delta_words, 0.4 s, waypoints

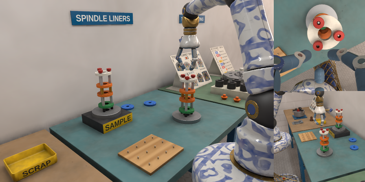R 243 183 969, 0 100 0, 96 0 -29, 32, tips 0 -24 146, 21 12 147, -21 12 146. Base. Camera 1289, -1 29 96, 100 4 0

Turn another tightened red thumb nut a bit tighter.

R right 50 up 26 near 52 tipaway 0 open 1t500500500i500500500m500500500
